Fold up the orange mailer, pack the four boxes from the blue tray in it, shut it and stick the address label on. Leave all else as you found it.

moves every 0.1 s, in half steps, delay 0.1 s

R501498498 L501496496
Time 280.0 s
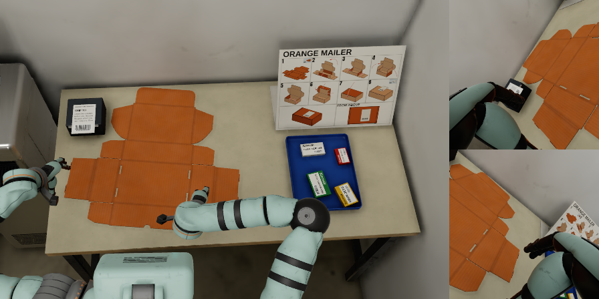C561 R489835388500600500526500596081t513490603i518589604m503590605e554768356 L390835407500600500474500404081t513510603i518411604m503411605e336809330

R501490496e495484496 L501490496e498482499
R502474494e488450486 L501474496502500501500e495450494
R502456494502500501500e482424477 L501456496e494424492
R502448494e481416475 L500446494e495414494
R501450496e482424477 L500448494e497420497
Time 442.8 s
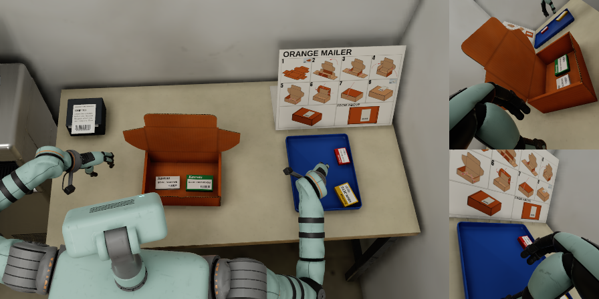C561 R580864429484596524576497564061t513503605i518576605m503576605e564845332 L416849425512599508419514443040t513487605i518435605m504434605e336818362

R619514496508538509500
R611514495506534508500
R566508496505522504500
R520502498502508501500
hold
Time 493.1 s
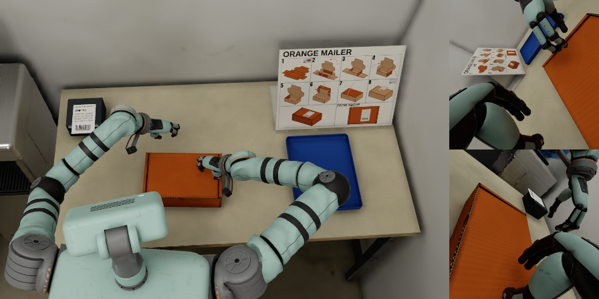C561 R497862430494600506415492553038t513515604i517565605m503566605e571782381 L460853457506597523404512476031t513481604i517438605m504436605e385827395

R523488533498478493500e488500511 L464500493512480489500t499504500i500499500m500500501
R524490531495468494500i500502500m500501500e508550496 L456500492512476487500
R536486545494452492500e499566502 L438498489519464481500m500497501
R535488543494454494500e483552515 L424500488523456474500t500505501e465566405
R514490521496476499500 L418498489526454472500e483570394
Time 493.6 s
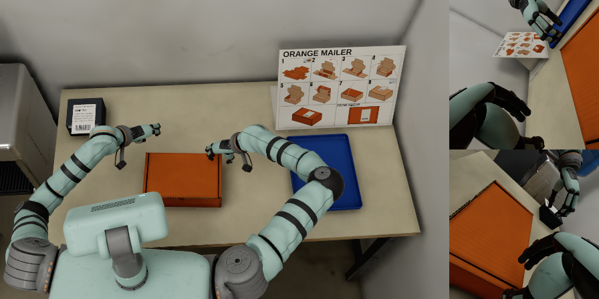C561 R506860441500600502403499523039t513513604i518565605m503566605e568783384 L447853456513591539417531454033t512483604i517438605m504438606e373838381

L416500486526452472500
R499498496 L418500487526452472500
L420500489527452475500
L421502490527452475500
L418508493525452474500
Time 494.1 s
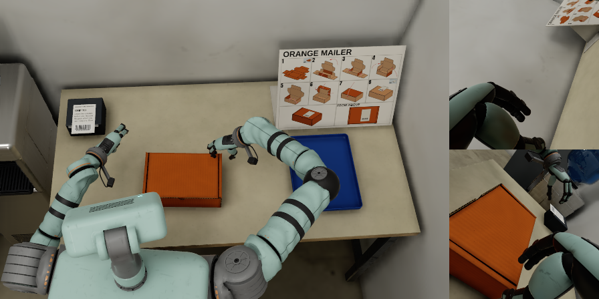C561 R507859443500600501401500517039t513513604i517565605m503566605e567786385 L424853454512576564455562436034t513484604i517438605m504437606e375854352

L412520499524452476500e573526429
L413534508522458478500
L419548518518466483500
L423558524515472486500
L426562527512474487500
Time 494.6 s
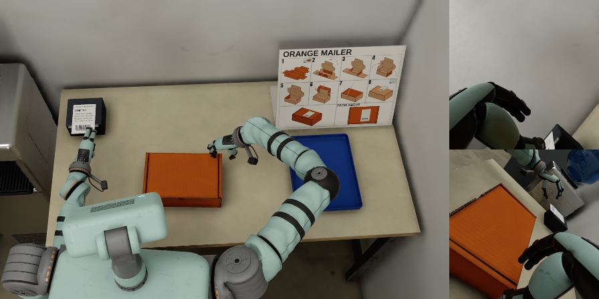C561 R507859443500600501401500517039t513513604i517565605m503566605e566786385 L401861457499560580493580440034t513484604i517438605m504437606e391860336

L443550522509480490500
L472526510
L491506501501496498500
hold
hold
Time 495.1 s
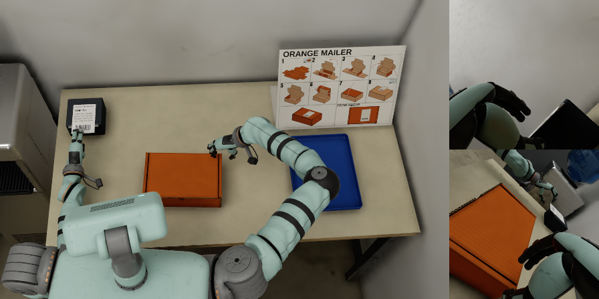C561 R507859443500600501401500517039t513513604i517565605m503566605e566786385 L390870461494556583505583444034t513484604i517438605m504437606e397861339

L500504519t500494500i500504500m500506500
L498508539
L497506543i500504500m500506500
L495504534t500496500i500504500
L496500518t500499500i501500500m500501500
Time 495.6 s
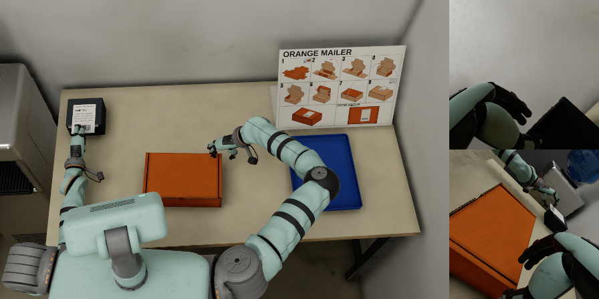C561 R507859443500600501401500517039t513513604i517565605m503566605e566786385 L390872469493556583505583444023t513479604i517442605m504444606e397859346

L499496504t501492498i500505499m500503499
Lt500499500i500502500m500501500
Lt500496499i500502499m500502499
Lt499502501i500500501m500502500
Lt499498501i500503501m500505500
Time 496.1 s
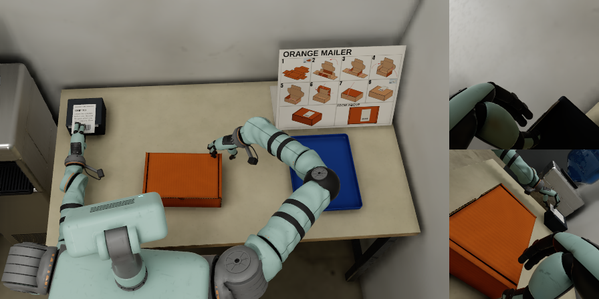C561 R507859443500600501401500517039t513513604i517565605m503566605e567786385 L390872470493556583505583444016t513474604i518446604m504446605e397859349

Lt500498501
Lt500496500i500506500m500505500
Lt500495500i500506500m500505500
Lt500495500i500506500m500505500
Lt500495500i500506500m500505500
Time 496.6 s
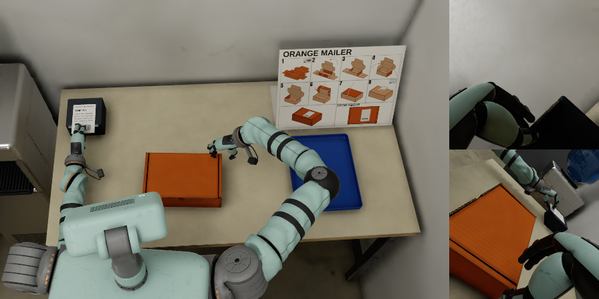C561 R507859443500600501401500517039t513513604i517565605m503566605e566786385 L390872470493556583505583444005t513470605i518452606m504453605e397859349

Lt500495500i500506500m500500499
Lt500495499i500504499m500502499
Lt501491497i500505497m500504498
Li500504498
Li500503498m500503499
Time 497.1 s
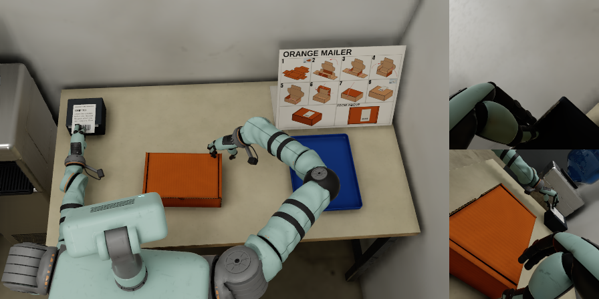C561 R507859443500600501401500517039t513513604i517565605m503566605e566786385 L390871470493556583505583444002t513469605i518456606m503454605e397859349

Lt501491497i499503498e495498503
Lt501490497i499504498e489498503
Lt501489496i499505497m500504498
Lt501489496i500506497e487500502
Lt501488495i500506496e482500503
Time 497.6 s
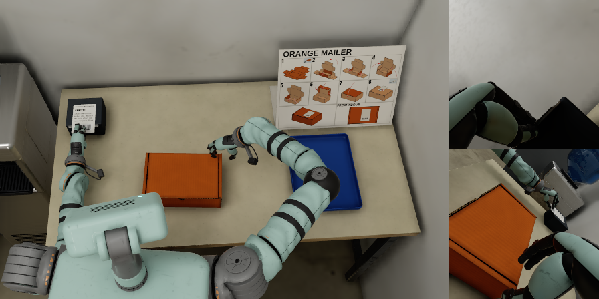C561 R507859443500600501401500517039t513513604i517565605m503566605e566786385 L390871470493555583505583445000t512468605i517456606m503455605e395859349

Lt502487495i500507496m501505498e480498502
Lt502487495i499509495e478498503
Le470496503
Lt501486495i499511496m500507497e456494505
Le440488510
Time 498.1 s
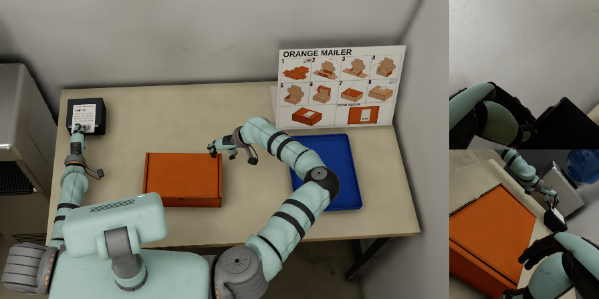C561 R507859443500600501401500517039t513513604i517565605m503566605e566786385 L390871470493555583505583445000t513466604i518456605m504454605e389858349

L499492497e456490505
L499474496e488498498
L499458489500500500500e490500491
L502444482e470496488
L502436475e452488493
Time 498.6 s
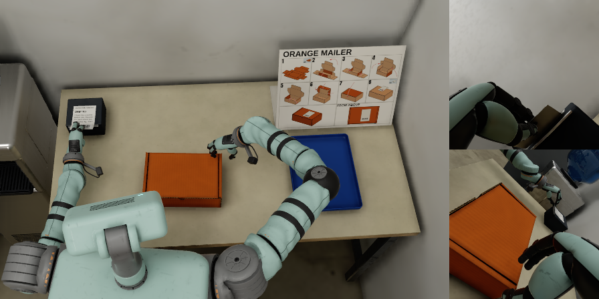C561 R507859443500600501401500517039t513513604i517565605m503566605e566786385 L390865469493556583505583445000t513465604i519457605m503456605e380857348

L502434475e445482495
L509436471e451482495
L521440467e464486493
L546454462e492498493
L575474461500502500500e528514492
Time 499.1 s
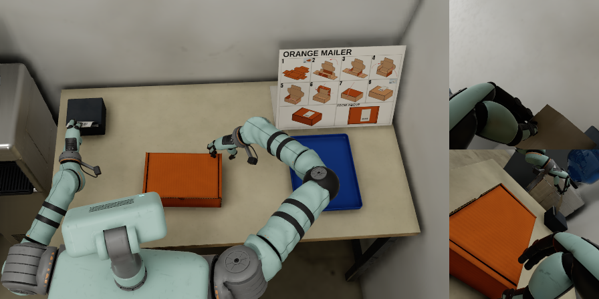C561 R507859443500600501401500517039t513513604i517565605m503566605e566786385 L394849461493556583505583444000t513465604i519457605m503456605e367853345

L594486463e551522491
L598492462500504500500e562524488
L598494462
L598496464
L598494464502502501500e543506503
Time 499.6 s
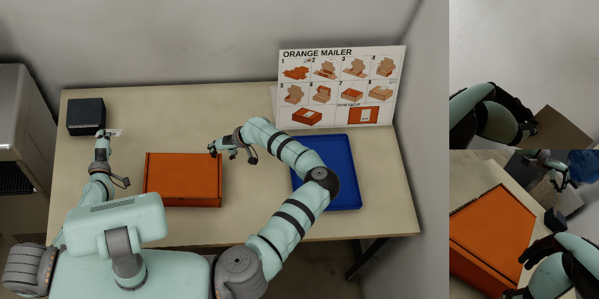C561 R507859443500600501401500517039t513513604i517565605m503566605e566786385 L420846451495556583504583444000t513465604i519457605m503456605e381858342

L598496462500504500500e518498523
L596496461500504500500t502488495i498510495e514496534
L596496463500504500500e518496541
L596496463e525492548
L598496464500504500500e534490551
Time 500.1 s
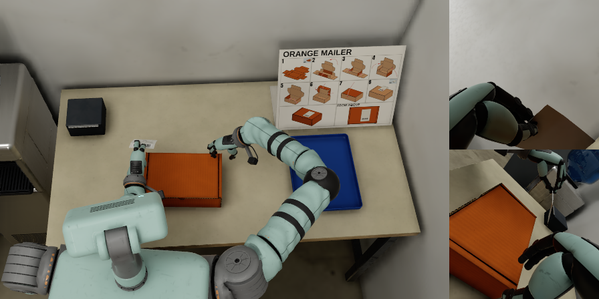C561 R507859443500600501401500517039t513513604i517565605m503566605e566786385 L447846441496556583502583444000t513465604i519458605m503456605e389859347

L598496464e544490546
L596496461498504499500e561494526
L596496461e575496503
L596494461500504500500e574488511
L570494472e548486521
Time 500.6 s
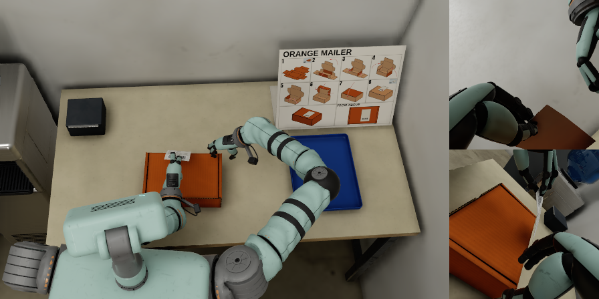C561 R507859443500600501401500517039t513513604i517565605m503566605e566786385 L475845431498556583501583444000t513465604i519458605m503456605e405857355

L527496488e519492514
L501498496
hold
hold
hold
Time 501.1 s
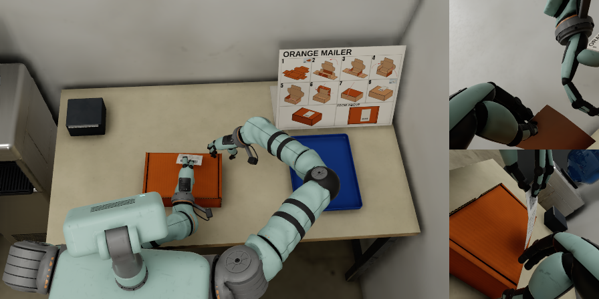C561 R507859443500600501401500517039t513513604i517565605m503566605e566786385 L481845429499556583500583444000t513465604i519458605m503456605e411855357

L501518498499498502500e498496512
R494498498 L499538497499494504500e498494520
R471500499500494500500 L498540487e496498507
R446502500500490500500 L497536476
R434502498501488498500 L496538472
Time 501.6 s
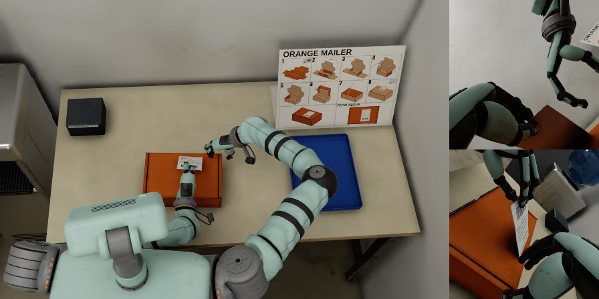C561 R503860443500600501401499514039t513513604i517565605m503566605e565786386 L481853427496556583500583444000t513465604i519458605m503456605e410855359

R432504497501488498500 L496542472
R434504498500488500500 L497542476
R435508498502488501500e456512526 L500540481
R444520499502490501500e455516523 L499522489
R454530498500492500500
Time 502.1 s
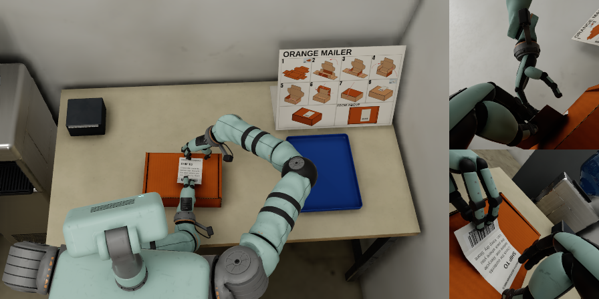C561 R486863443500600501400500503039t513513604i517565605m503566605e554789394 L481865421496556583500583444000t513465604i519458605m503456605e409856355

R471524497
R490516497
R499510497 Lt502487495i497511495
R499506496
R499506485
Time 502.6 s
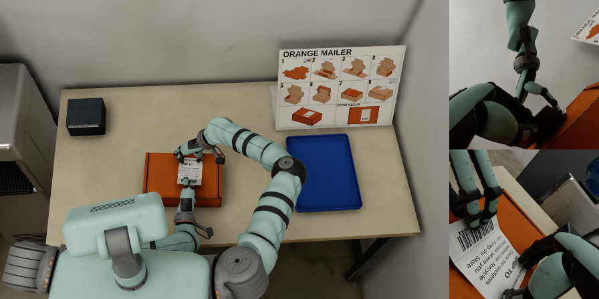C561 R481868443500600501400500500039t513513604i517565605m503565605e548794396 L481865421496556583500583444000t513465604i517457605m503456605e409856354

R500506475 Li500509496
R500508468i501501500m500501501
R500508468t501500501
R501508477m501501501
Rt502500501i501501501
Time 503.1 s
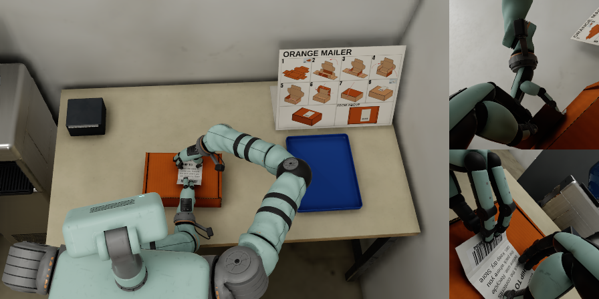C561 R480868438500600501400500501040t511513604i517565605m503566605e551793395 L481865421496556583500583444000t513465604i517457605m503456605e409856354

Rt503499501i501501501
Rt504499501
Rt505499500 Lt502490496i500507497m500503498
Lt501497499i500502499m500501499
Rt505499500 Lt500501500i500499500m500499500
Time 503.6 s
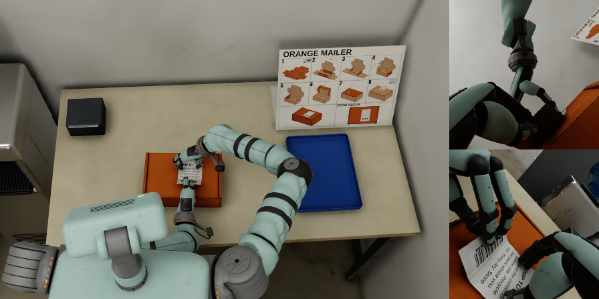C561 R481868437500600501400500500040t512513605i517565605m504566605e551792395 L481865421496556583500583444000t513465604i518457605m503456605e409856354

Lt500501500m500499500
Lt500502500i500498500m500498500
Rm499500500 Lt500502500i500497500m500497500
Ri501502500 Lt500506500i500493500m500493500
Lt500511500i500490500m500491500
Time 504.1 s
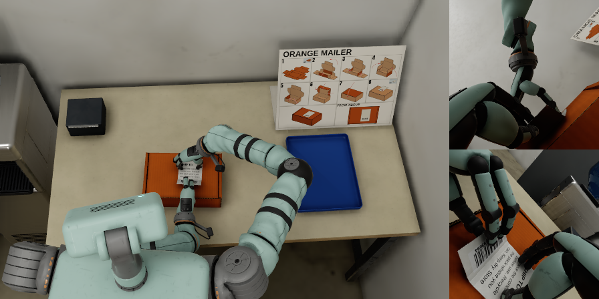C561 R481868437499600501400499501040t513513605i517565605m504566605e552793395 L481865421496556583500583444003t513469604i518454605m503453605e409856354

Rt502499500 Lt500511500
Ri501501500 Lt500509500
Rm500500501 L499498497t500506500
L500498487
L500496475
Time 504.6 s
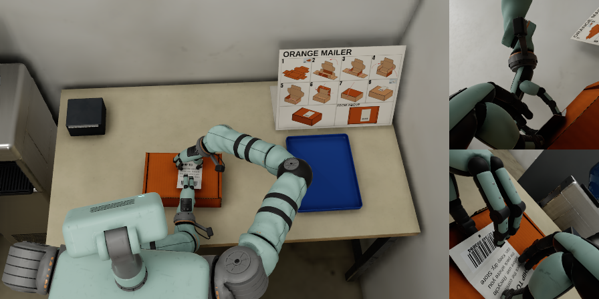C561 R480868437500600501400500500040t513513604i518566605m503565605e551792395 L481865421496556583500583444024t513482604i518445605m503445605e409856354

L501496465t499500499
Rt497501500 L500496460t499499499i500499500
Rt495501500m500502501 L499496456t499498500
Rt494501500i499499500m500502501 L499498464t500496501e498506480
L500498479e498502493
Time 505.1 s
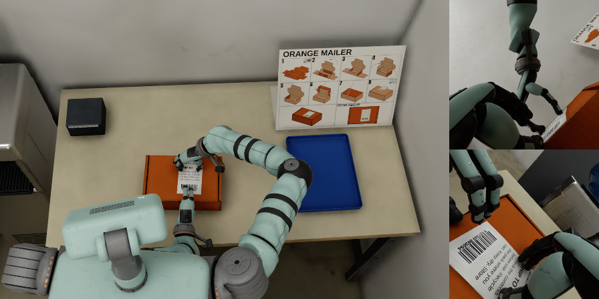C561 R481868436500600501400500500041t516512604i519566605m503565605e551792395 L481865411496556583500583444023t512480604i518444605m503445605e409858348

Rt495501500m500503501
Rt495501500
Rt494501500
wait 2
Rt494501499m500503501 L497498501
hold
Ri500499500
